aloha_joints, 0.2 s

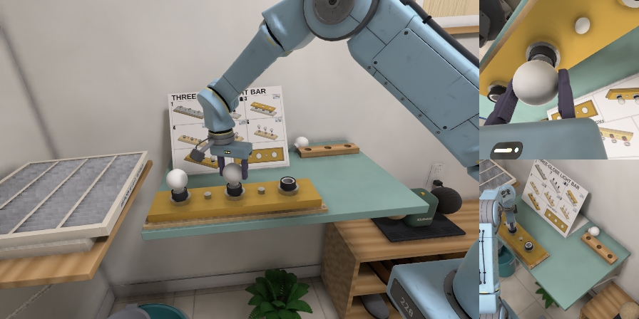R joints 40 42 -3 86 -13 61 57, 493 -386 109, 0 1 -100, 89 -46 0, 54. Torso joints 535. Camera 477 218 432, -4 -90 -43, -100 7 -6
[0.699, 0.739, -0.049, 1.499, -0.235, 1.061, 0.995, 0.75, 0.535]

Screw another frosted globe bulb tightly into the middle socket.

[0.639, 0.744, -0.176, 1.503, -0.126, 1.061, 1.381, 0.62, 0.536]
